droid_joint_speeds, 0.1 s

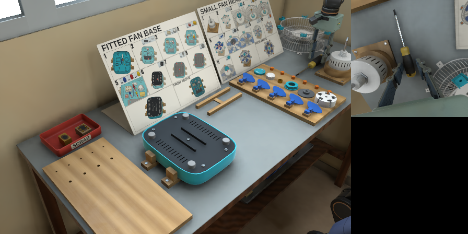R joints 30 68 -28 59 31 60 -146, 501 -448 821, 0 1 -100, 100 -5 0, 43. Torso joints 372. Base. Camera 0 901 1469, 57 -57 -59, -71 -70 -1

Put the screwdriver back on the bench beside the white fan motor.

[-0.03, -0.35, -0.03, 0.05, -0.14, 0.27, 0.05, 0.69, 0.000, 0.000, 0.000, 0.00]
